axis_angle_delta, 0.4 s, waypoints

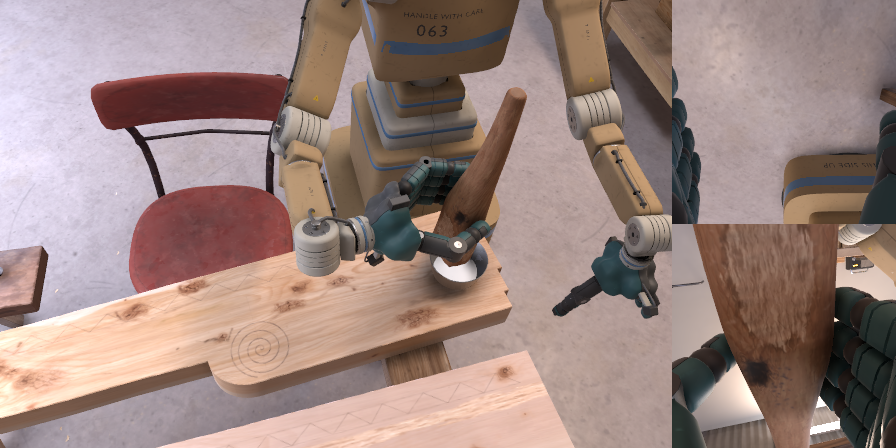R 641 -147 875, -19 98 -8, -98 -18 10, 68, tips 0 -50 180, 43 44 184, 14 44 184, -14 44 184, -43 44 184. L 680 242 482, 0 0 -100, 0 -100 0, 156, tips 0 97 180, 43 -93 183, 14 -93 183, -14 -93 183, -43 -93 183. Camera 1226 -487 1699, -58 12 -81, 19 98 1

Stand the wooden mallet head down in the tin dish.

right position: 0.1 1.4 -0.4; rotation: 0.84 0.53 0.09 3.2; gripper: 5.4; thumb: 0.0 2.1 -0.3; index: 0.0 -0.9 -0.1; middle: 0.0 -1.0 -0.1; ring: 0.0 -1.0 -0.1; little: 0.0 -0.9 -0.1
left position: 0.0 0.0 0.0; rotation: -0.65 -0.76 0.03 0.1
